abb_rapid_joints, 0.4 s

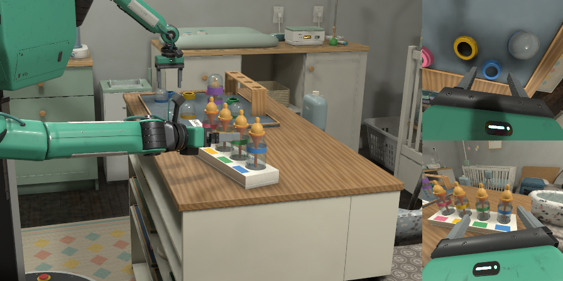R joints 53 39 -76 96 -53 5 -77, 660 -16 966, 50 85 -16, 86 -47 18, 110. L joints 58 118 -101 93 -75 51 -83, 161 787 898, -1 0 -100, -78 -62 1, 72. Torso joints 691. Base. Camera 1116 -1316 1385, -33 90 -30, 94 35 1
T_ROB_R: MoveAbsJ [52.7,38.6,-76.0,95.6,-53.2,4.7,-77.3], vmax, fine, tool0;
T_ROB_R: g_MoveTo 110.0;
T_ROB_L: MoveAbsJ [58.5,117.7,-101.1,92.8,-74.8,51.2,-83.0], vmax, fine, tool0;
T_ROB_L: g_MoveTo 72.2;
Set_torso [690.8];
Set_base [0.0,0.0,0.0];

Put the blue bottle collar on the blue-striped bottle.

T_ROB_R: MoveAbsJ [47.8,35.7,-74.7,91.8,-50.1,-5.9,-73.8], vmax, fine, tool0;
